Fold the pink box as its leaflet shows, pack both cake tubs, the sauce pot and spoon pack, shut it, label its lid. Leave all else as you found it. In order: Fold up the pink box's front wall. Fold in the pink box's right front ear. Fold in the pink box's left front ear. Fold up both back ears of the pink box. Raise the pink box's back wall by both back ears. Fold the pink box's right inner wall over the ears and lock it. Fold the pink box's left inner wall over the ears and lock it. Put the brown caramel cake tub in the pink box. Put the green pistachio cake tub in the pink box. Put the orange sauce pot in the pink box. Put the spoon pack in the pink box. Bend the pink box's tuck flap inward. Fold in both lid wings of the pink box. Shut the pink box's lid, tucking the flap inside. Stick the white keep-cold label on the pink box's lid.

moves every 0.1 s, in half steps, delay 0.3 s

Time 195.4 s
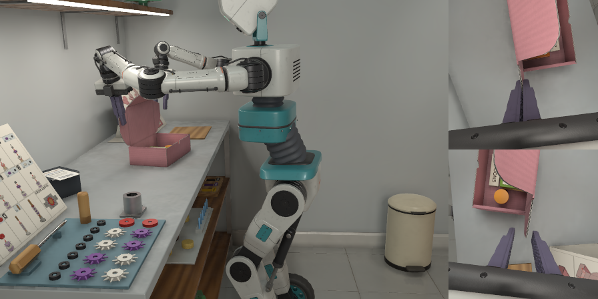C515 R425587753495597476405502530035e498546788 L401587676509597522595498470002e444541608

hold
hold
hold
hold
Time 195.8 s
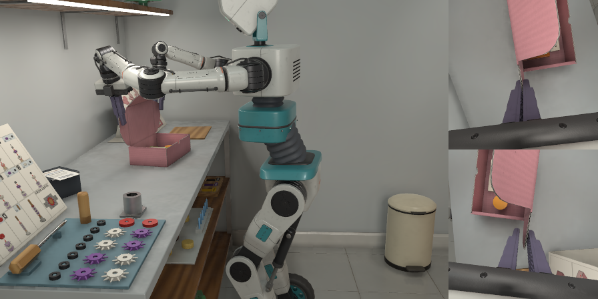C515 R424587750494597477405502530006e496546785 L401587676509597522595498470002e444542608

R500500500500502500500 L502500501500496500500
R508500497499522502500 L509500499501478503500
R516500493501542503500 L516500498501458503500
R517500489501550503500 L520500499501450503500
R515500489500550500500 L519500501500450500500
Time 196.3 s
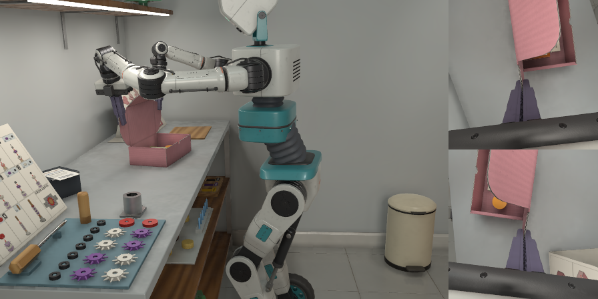C515 R424587750495597476405502531002e496546785 L401587676509597522596498471002e444542607

R513500488500552500500 L518500503501450498500e508498475
R512500485500552500500 L520500504500448500500
R512500485499552502500 L519500505502448501500
R513500484499552502500 L519500507502450501500
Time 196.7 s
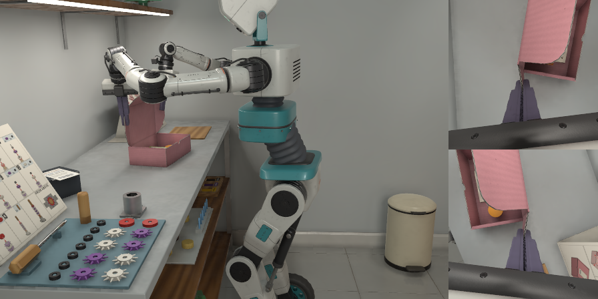C515 R428587748485597481421500562002e501549790 L405587676498597524600501506002e446544599

R511500483499550502500 L521502508502450501500
R510502480499550504500e500500500 L521502508503448503500
R510502480500550506500 L520504510504450506500
R510502480499550508500 L520504510506450507500
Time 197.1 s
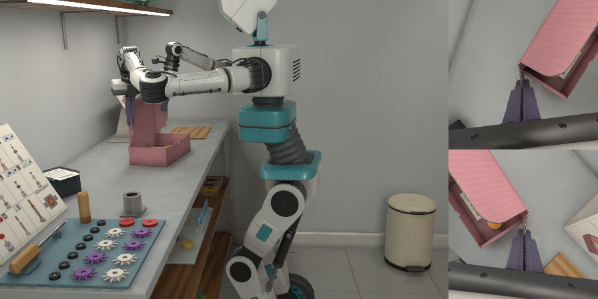C515 R431587745477597489452498588002e503551792 L409587677487597522590502544002e447543596

R511504478498550510500 L519504512508450507500
R511504478498550512500 L519506512509452510500
R511506478498548516500e491504490 L522508511510452513500e496502511
R512510479498544521500e496494499 L522512509513456516500
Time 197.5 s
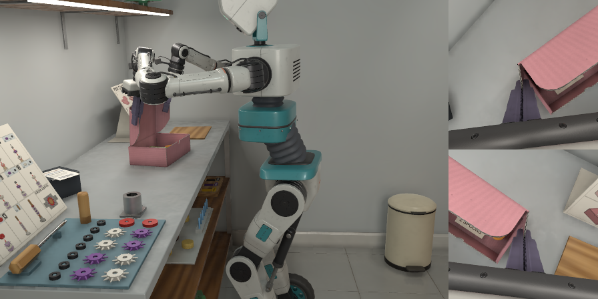C515 R433587741469595499489497599002e503551791 L413588678475595518566503575002e447544596

R517516483502532529500e502502501 L525518503516468525500
R523522485505520536500e512522507 L529524498517478534500
R526526489509510538500e515530506 L527526496514490536500
R524526492510504534500 L524528494512498535500
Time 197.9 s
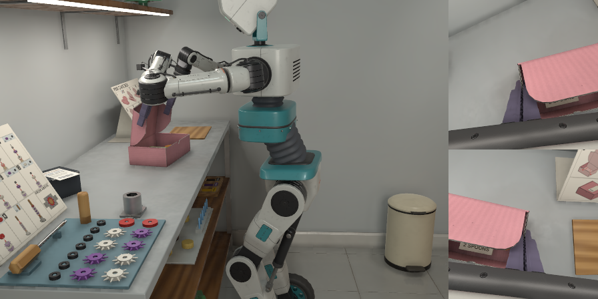C515 R435589736458590512525499597002e501552789 L418589681459590514535501594002e446545598

R519526495510502534500 L520530493512500535500
R517524494509500531500 L517528494510500530500
R510514497506500517500 L510516497506500517500
hold
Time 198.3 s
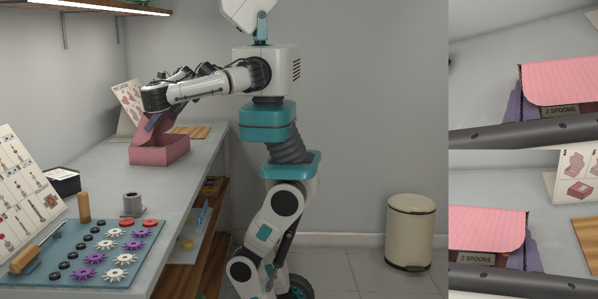C515 R441595734435573521534503594002e504558791 L424595680435573519526498597002e448552595

L500502500
R498500499500500500500
hold
hold
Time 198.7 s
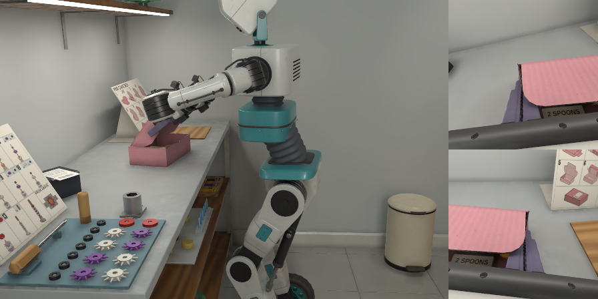C515 R443598733425562524534503594002e506563790 L426598679424562522526497597002e450558594

R500500500500500500522
hold
R499498502503498499500
R503502499501498496500
R520518493495498485500
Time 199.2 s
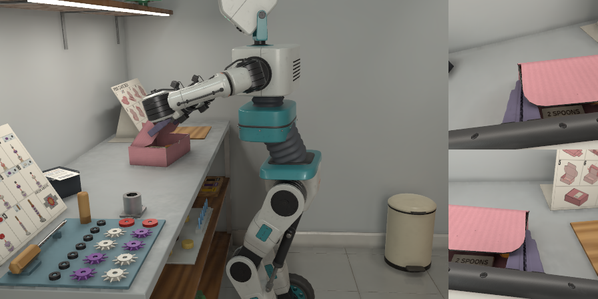C515 R443598733425562524533504594002e506563790 L426598679424561522526497597002e450558594

R537532489492498471500
R543530500492498465500e505492508
R542518514495496464500
R537500536499494463500
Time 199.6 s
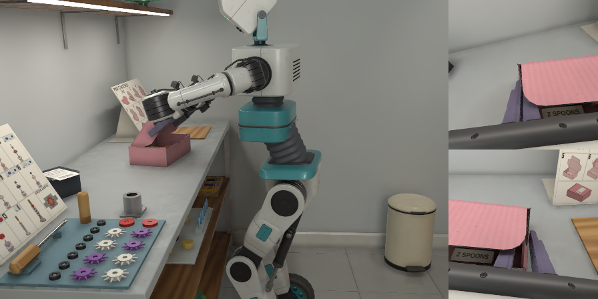C515 R446601732430568522532502595024e506563791 L426598679424561522526497596002e450558595

R534484552503488465505
R530466550506478468500
R523448541506466472513
R516428530505454476500
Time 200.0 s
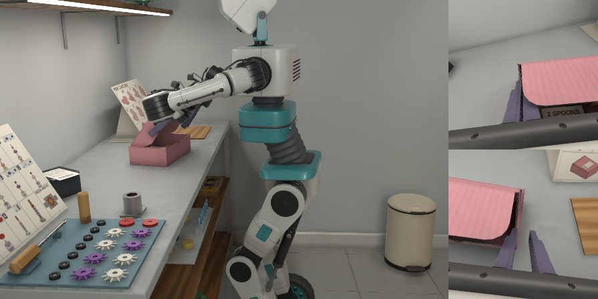C515 R455603737450585518528496596024e509560794 L426598679424561522526497596002e450558594

R508418523504446478523
R499420508506444479500e499444504
R490426492510442480511e479432492 Le501498498
R481434478514442482500e466416478
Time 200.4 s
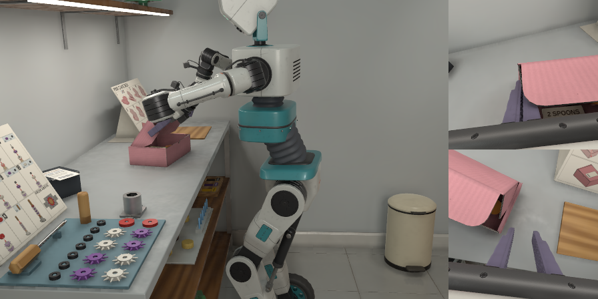C515 R460589746464593509497489599046e517549802 L426598679424561522526497596002e450558594

R474442466515444484510e456416464
R469448458515444484500e452424453
R469458454513446484500e450438446
R466478439508450484500e449450439
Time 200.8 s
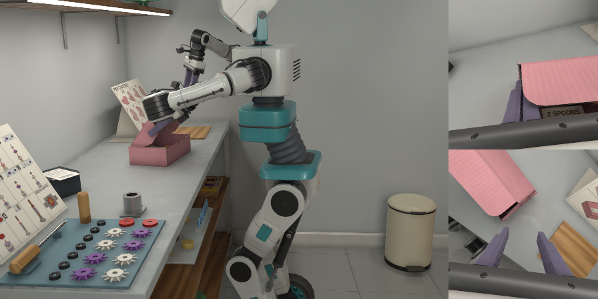C515 R457573743476597503453485587067e514534801 L426598679424561522526498596002e449558594

R461500425504454484500e444470433
R458514415499458485500e439490425
R460524409497460486503e439504419
R464530415498464489500
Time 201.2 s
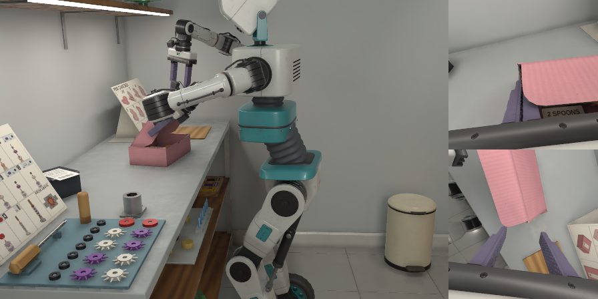C515 R449566731487599503421488560068e502520789 L426598679424561522526498596002e449558595

R469536430499470491500
R481548460498482495500
R492554486498494499500 L500502500501500498522
R498534499
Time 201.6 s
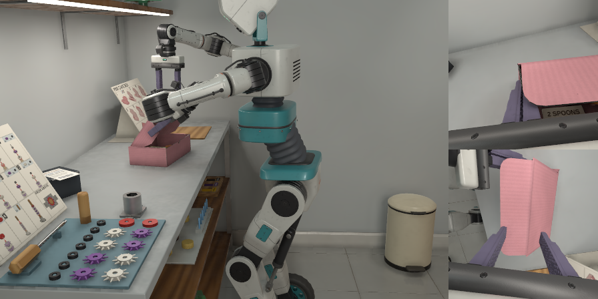C515 R441571712498600500406498535068e489519771 L426598679424561522526498596002e449558595

R500510500 L498502499
L498502499500502500500
R500502500500500500500 L502502501499502497500
L519516495496502483500
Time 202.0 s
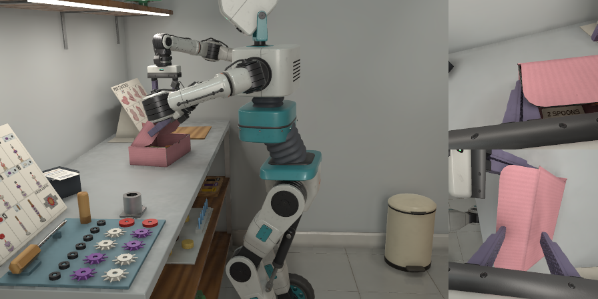C515 R440579708500600500405500530071e486525766 L426598679424562522526498596007e449558594

L535528488492502471500
L537528478487502467500
L526518465483504467500e504476480
L511502449479506470500e507462464
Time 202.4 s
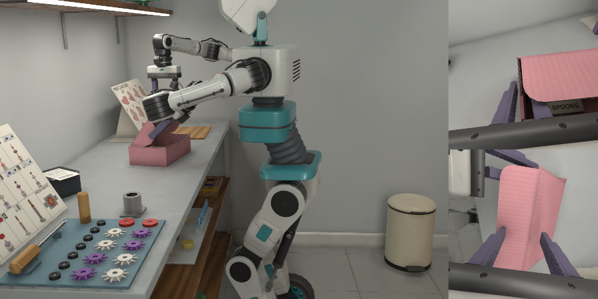C515 R439580708500600500405500530071e486525766 L429601678430568522527498596024e450558593

L501490442480508475500
L497490463487506484500
L499496487
hold
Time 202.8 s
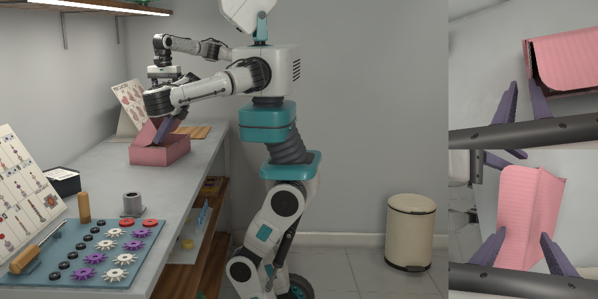C515 R439580708500600500405500530071e486525766 L434603669448585513531504595024e451553589

hold
L476500489502504484508
L449498478508506469521
L426496482519506462500
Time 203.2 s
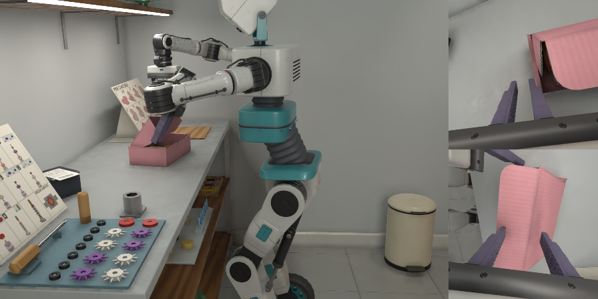C515 R439580708500600500405500530071e486525767 L433602666453587511533506594024e452550585

L413498496527506459533
L410500510530504462500
L419504522528504466506
L433510540522504470500
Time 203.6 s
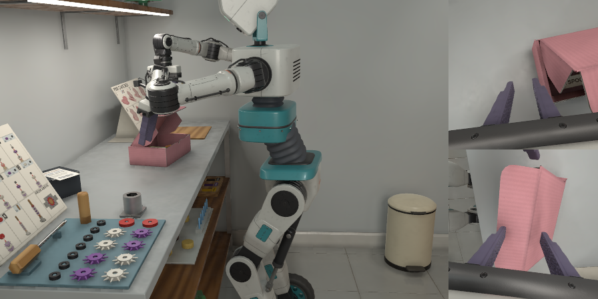C515 R440580708500600500405500530071e486525767 L421602663475595521536489592049e457548577

L444518562516504476503
L456524580511504483500
L464526591510504487503e468510599
L473528597506504490500e473506608
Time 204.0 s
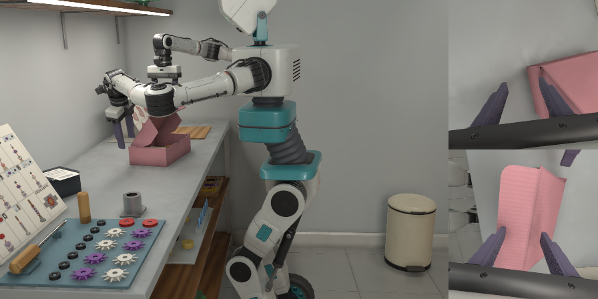C515 R440580708500600500405500530071e486525767 L404603669501592540533462586066e453551584

L484528597504502491500e481506610
L506532595502502490500e492508598
L527532592499500491500e499508581
L544532590497500490500
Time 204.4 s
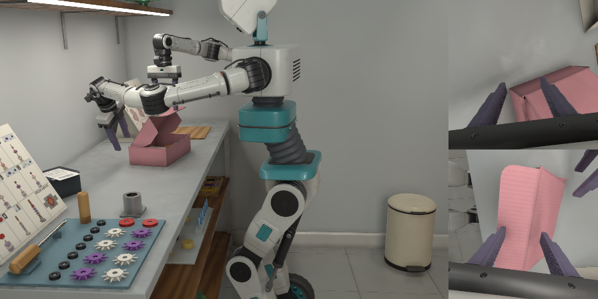C515 R439580708500600500405500530071e486525766 L397609689513588546531452582069e445554606

L552530582497500492500
L547528555498500495500
R502502501 L537524525499500497500
R505516498 L521514508
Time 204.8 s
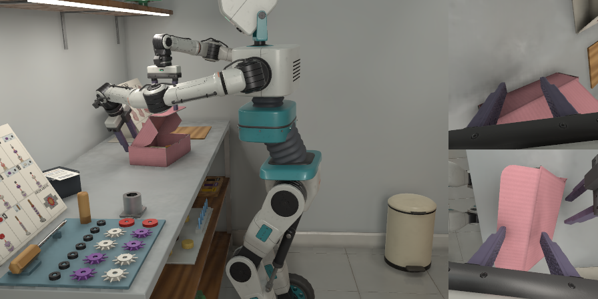C515 R439580708500600500405500530071e486525766 L404616710521586546527450582069e445556626

R510532497
R510540497
R507542498
R503542499501500503500
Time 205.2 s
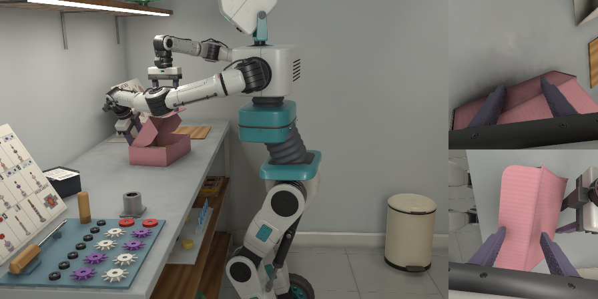C515 R440582708500600500405500530071e486526767 L410620715522586545526450583069e446559629

R500542500502500505500e500510504
R495540502504500512500
R492540503504500517497
R488542504505500519500
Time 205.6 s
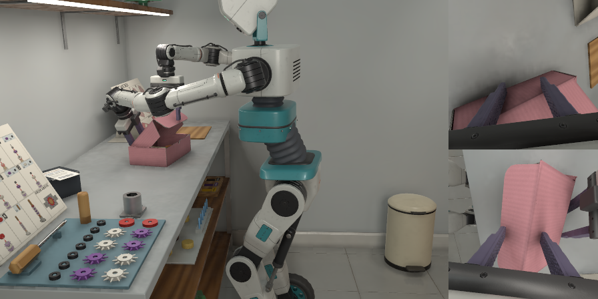C515 R442591708499600500405499530071e486530768 L410620715522586545526450583069e446559629

R487542506507500520500
R497542503507500520500
R507538498504500517521
R515530495502500505500
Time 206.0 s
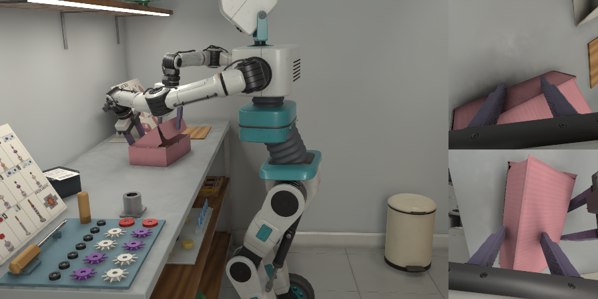C515 R440599708487599504405486529069e487532771 L410620715522586545526450583069e446559629

R519522495498500493500
R517522496494500483500
R514526497493500478500
R509528499495500481500
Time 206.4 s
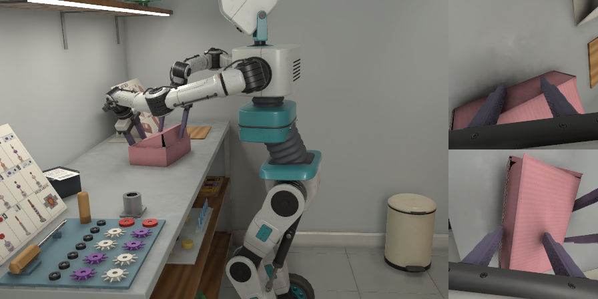C515 R443606707478597507407477529090e487535772 L410620715522586545526450583069e446559629

R506528500495500485500
R504518500
R502508501500502496500
hold
